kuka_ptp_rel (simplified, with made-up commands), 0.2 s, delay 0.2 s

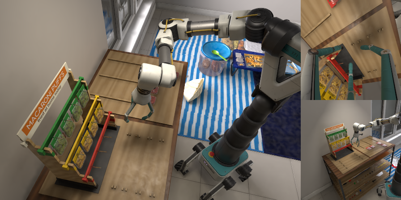R joints 61 53 -67 113 61 -98 -21, 574 -300 191, 15 -14 -98, 26 96 -10, 75, tips 0 -44 199, 38 22 200, -38 21 200. Torso joints 442. Base. Camera 844 189 1020, -37 -50 -79, -83 55 4

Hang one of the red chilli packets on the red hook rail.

PTP_REL {A1 -1.77, A2 3.53, A3 2.15, A4 -3.34, A5 8.64, A6 0.72, A7 -6.33}
GRIP(75.2)
